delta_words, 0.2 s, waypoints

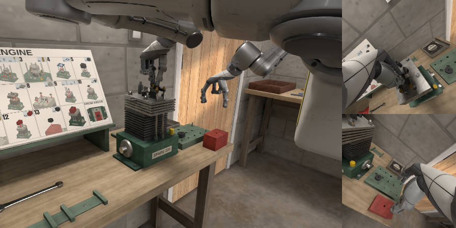R 195 220 924, 0 100 0, -73 0 69, 83, tips 10 1 134, 26 101 136, 7 100 135, -11 44 71. L -50 127 782, 0 100 1, 72 0 -70, 2, tips 16 -38 135, 17 -64 136, 6 -47 80, -11 -43 71. Base. Camera 422, 2 29 96, 100 -6 0

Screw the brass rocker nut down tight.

R right 0 close 1t500501500i500499500r500501499 L down 1 away 1 cw 21 close 1t501488496i501511496m500500496r500500497 B500500500
